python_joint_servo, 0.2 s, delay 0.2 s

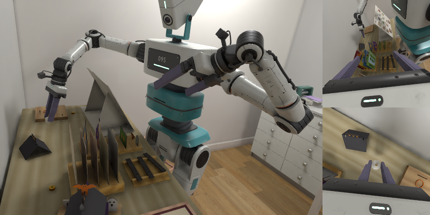R joints 107 59 -124 100 -97 55 40, 530 -340 914, 30 2 -95, 5 -100 0, 34. L joints 16 76 23 116 136 -94 121, 323 258 1204, 9 -79 -61, -96 9 -26, 128. Torso joints 404. Base. Camera 830 729 1398, -65 -67 -36, -74 67 10
right.servo_j([1.861, 1.036, -2.169, 1.750, -1.688, 0.964, 0.706])
right.gripper.move(0.034)
left.servo_j([0.271, 1.323, 0.393, 2.019, 2.366, -1.638, 2.115])
left.gripper.move(0.128)
torso.move(0.404)
base.move(0.000, 0.000, 0.000)

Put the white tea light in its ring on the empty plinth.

right.servo_j([1.838, 1.159, -2.114, 1.754, -1.768, 1.064, 0.910])
right.gripper.move(0.033)
